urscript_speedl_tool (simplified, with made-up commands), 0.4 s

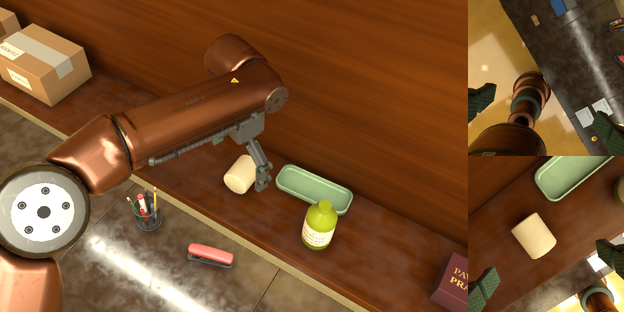R 9 710 556, 3 100 3, 59 0 -81, 138. L -544 609 394, 0 100 0, 98 0 20, 138. Camera 816, 0 78 63, 100 0 0

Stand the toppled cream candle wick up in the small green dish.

right: speedl(in_tool([0.030, -0.024, 0.036, 0.01, 0.01, -0.67]), a=5)
right: rq_move(0)
left: speedl(in_tool([0.000, 0.000, 0.000, 0.00, 0.00, 0.00]), a=5)
left: rq_move(0)
